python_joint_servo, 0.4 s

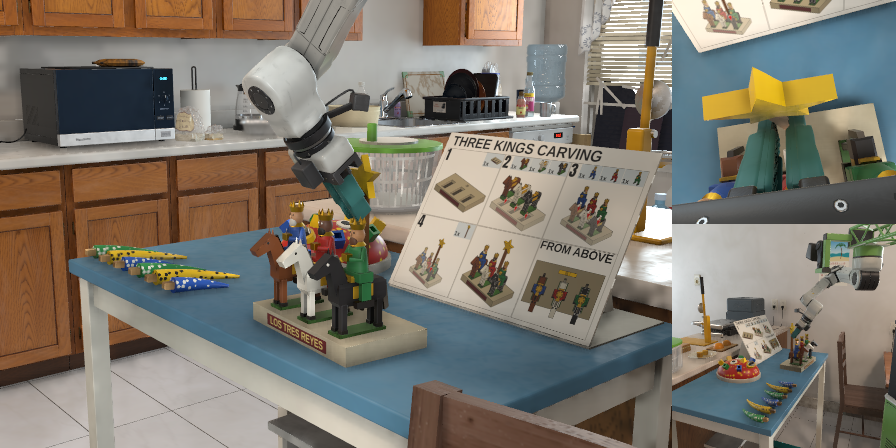R joints 10 99 -120 133 -146 58 96, 624 281 184, 37 45 -81, 76 -64 -1, 11. Torso joints 586. Base. Camera 911 -889 403, -26 95 -20, 97 26 0
arm.servo_j([0.175, 1.730, -2.099, 2.318, -2.548, 1.013, 1.672])
arm.gripper.move(0.011)
torso.move(0.586)
base.move(0.000, 0.000, 0.000)

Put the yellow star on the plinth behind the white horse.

arm.servo_j([0.174, 1.713, -2.106, 2.316, -2.571, 1.026, 1.673])
arm.gripper.move(0.000)
